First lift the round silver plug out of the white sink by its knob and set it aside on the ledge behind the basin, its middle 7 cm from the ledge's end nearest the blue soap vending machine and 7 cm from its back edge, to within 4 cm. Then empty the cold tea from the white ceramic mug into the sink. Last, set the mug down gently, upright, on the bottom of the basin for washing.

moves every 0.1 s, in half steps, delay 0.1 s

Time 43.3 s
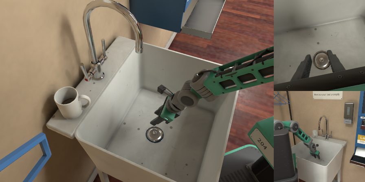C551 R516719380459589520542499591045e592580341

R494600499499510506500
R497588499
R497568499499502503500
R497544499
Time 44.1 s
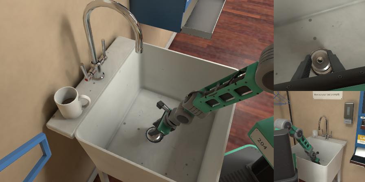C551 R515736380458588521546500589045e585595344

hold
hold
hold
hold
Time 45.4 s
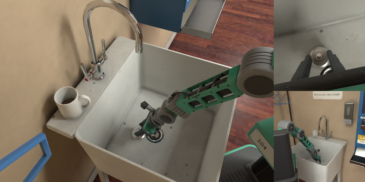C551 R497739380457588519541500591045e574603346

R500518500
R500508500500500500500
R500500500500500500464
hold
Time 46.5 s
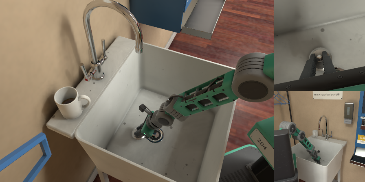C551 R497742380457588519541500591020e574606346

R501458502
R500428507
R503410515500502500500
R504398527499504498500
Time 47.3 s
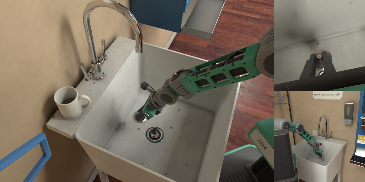C551 R499707392457588521545500589020e583581346

R511396561499508498500
R511396561501508497500
R509396559501506497500
R506396561500506500500
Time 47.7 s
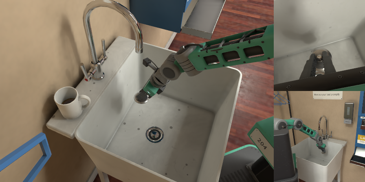C551 R501688403459588523549500587020e590570347

R506398564500506500500
R501400568500506500500
R494406572499506498500
R485412581
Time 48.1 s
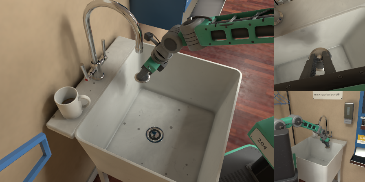C551 R501669416460588525552500585020e593564349

R477422586
R463440591
R451456595
R440476595501498502500
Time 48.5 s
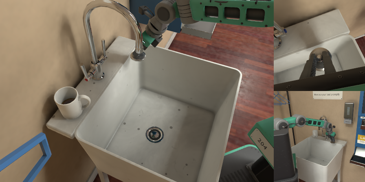C551 R495656434461589524553501585020e588567359

R435488592504496502500
R439508581504496502500
R449524567501496502500
R468540542
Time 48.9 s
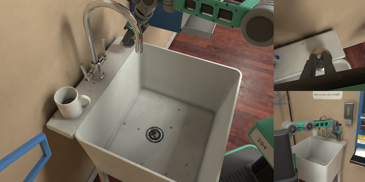C551 R483656450460589523551500586020e577584372

R485548517
R497540502
R500526500
R500516500
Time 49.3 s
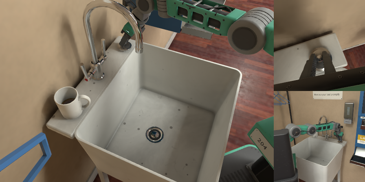C551 R481664453459588523550500587020e576590374

hold
hold
hold
R500500500500500500525
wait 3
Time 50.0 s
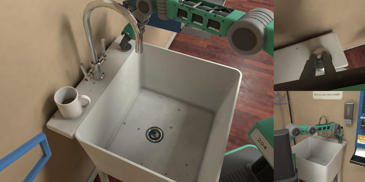C551 R481665453459588524550500586020e576591374

hold
hold
hold
hold
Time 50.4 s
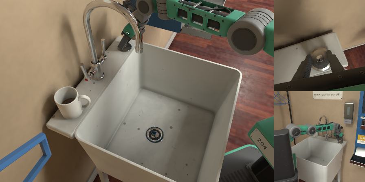C551 R481665453459588524550500586045e576591374

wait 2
R508484494
R518466487500500500507
R534450469
R553456446500502500519
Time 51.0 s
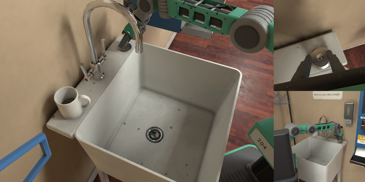C551 R484661451459588524550500586045e579583371

R563476427
R569498413500502500520
R570514408499502498500
R570516405499502498516
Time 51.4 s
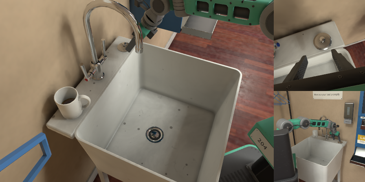C551 R496657437459587525552500586076e590566358

R569516403
R565516404500500500514
R557516397
R548514394500498500509
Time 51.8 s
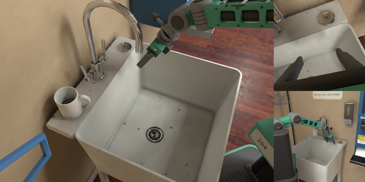C551 R510660417458587526552500585099e602557344

R534512388498496501500
R521510386499494503504
R501508385502492503500
R482506386502490503500
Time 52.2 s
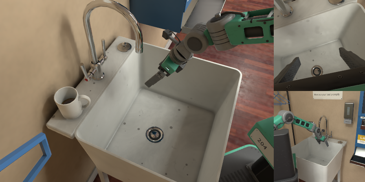C551 R516662395456586526550500587110e611552333

R461502391501488504500
R444500398502488506500
R426496410502490506500
R412494422501490504500
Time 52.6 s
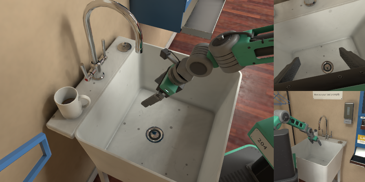C551 R507663374451584524544499590110e610552329

R402492439501492504500
R396492453501494504500
R390490464
R386488477
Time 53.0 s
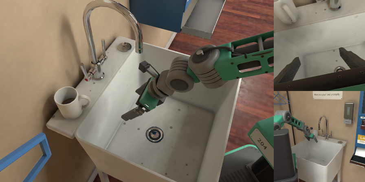C551 R487661362448582523540500592110e597556328

R384488488
R385488492
R388488497
R397488499
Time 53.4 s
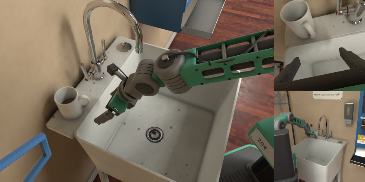C551 R464659359448582522539500592110e580564329

R422490500
R447494500
R472496502
hold
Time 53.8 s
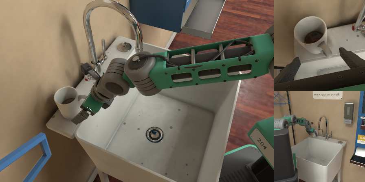C551 R450658359448582522539500592110e571570329

hold
R501498502501502502500
hold
hold
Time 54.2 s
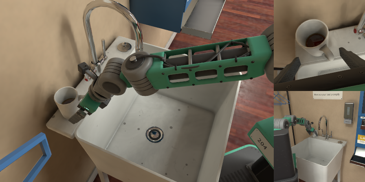C551 R449657359447582523540500592110e571570329

hold
R487506502
R472512505
R456520511
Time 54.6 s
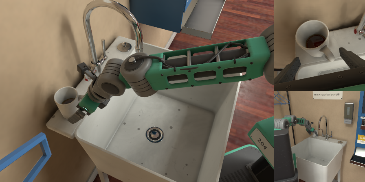C551 R447658360447582523540500592110e569572329

R451520517
R454518518
R458514517500500500460
R466510514500502500460
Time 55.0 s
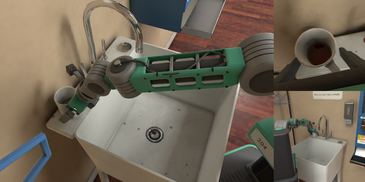C551 R438662363448582523540500592110e561582331

R472506512499502503460
R485504506
R495500503501500502460
R498500501500500500460
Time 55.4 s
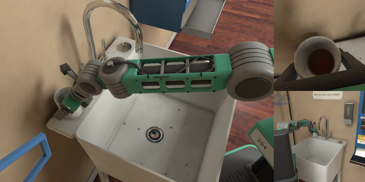C551 R434663364448582524541500591087e558586332

R500500500500500500460
R500500500500500500460
R500500500500500500490
R500500500500500500490
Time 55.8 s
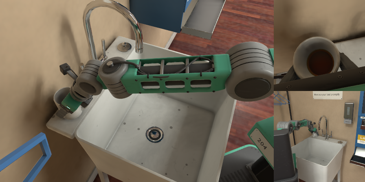C551 R434663364448582523541500591078e558586332

R500500500500500500490
hold
hold
hold
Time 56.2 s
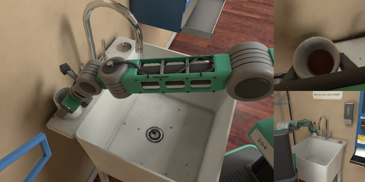C551 R434663364448582523541500591078e558586332

hold
hold
R500486500
R500468500
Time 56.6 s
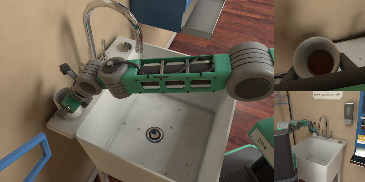C551 R434663364448582523541500591078e558586332

R500442500
R506428498500498500500
R524428488500496500500
R548440479500492500500
